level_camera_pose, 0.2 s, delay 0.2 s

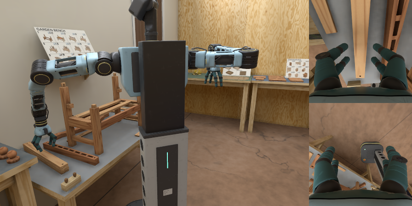R 388 237 1297, 0 100 0, 28 0 -96, 112, tips 19 -66 131, 19 66 131, -19 66 131, -19 -66 131. L -656 542 1041, 0 100 0, 59 0 81, 55, tips 19 35 131, 19 -36 131, -19 -36 131, -19 35 131. Base. Camera 648, -1 27 96, 100 3 0
R597559574500600500528500404112t500500500i500500500m500500500r500500500 L336636510500600500559500581055t500500500i500500500m500500500r500500500 B500500500

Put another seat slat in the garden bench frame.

L336645511500600500559500581059t500503500i500498500m500497500r500503500
